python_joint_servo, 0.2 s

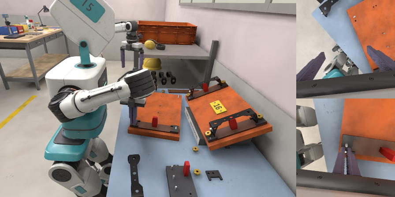R joints 116 13 -106 121 -72 70 23, 293 -12 909, 0 0 -100, 98 -22 0, 6. L joints 11 119 24 122 134 -101 100, 270 330 1110, 0 0 -100, 87 -50 0, 128. Torso joints 315. Base. Camera 328 -824 1497, 5 88 -47, 100 -3 4
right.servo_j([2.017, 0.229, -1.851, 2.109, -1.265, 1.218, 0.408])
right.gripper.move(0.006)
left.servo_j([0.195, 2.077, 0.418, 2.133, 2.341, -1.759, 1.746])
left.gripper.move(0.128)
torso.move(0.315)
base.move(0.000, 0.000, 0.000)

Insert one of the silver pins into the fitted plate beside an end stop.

right.servo_j([2.012, 0.226, -1.855, 2.105, -1.271, 1.215, 0.410])
right.gripper.move(0.019)
left.servo_j([0.193, 2.078, 0.418, 2.132, 2.340, -1.758, 1.745])
